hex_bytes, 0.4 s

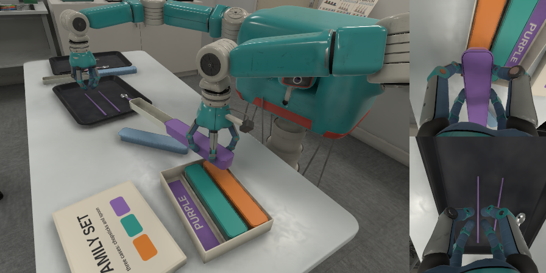R -405 390 854, -1 100 0, 100 1 -9, 20, tips 0 -17 123, 17 0 123, 0 16 123, -17 0 123. L 37 362 472, 1 100 0, -1 0 -100, 56, tips 0 34 122, 35 0 122, 0 -35 123, -35 0 122. Base. Camera 455, 3 57 82, 100 -6 0

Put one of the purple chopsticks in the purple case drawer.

7B584D9F4800800800D5D800800800800800800800800800800800800800800800800800800AC680080080080C800800800800800800800800800800800
